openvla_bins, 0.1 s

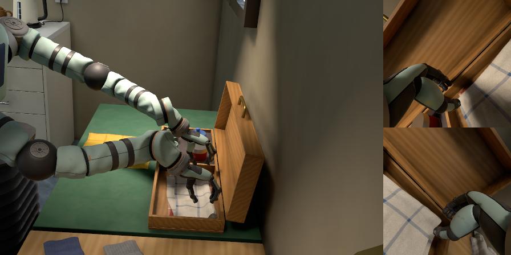R 32 190 1147, 11 91 40, 99 -11 -4, 31, tips 13 17 104, 17 61 105, 3 61 106. L 31 107 1335, 11 91 40, -99 11 4, 30, tips 13 -18 104, 17 -61 105, 4 -61 105. Base. Camera 1483, 8 -91 -40

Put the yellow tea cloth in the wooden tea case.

125 127 127 128 127 130 97 128 128 128 128 128 128 128 128 128 125 127 127 128 128 128 95 128 128 128 128 128 128 128 128 128 128 128 128
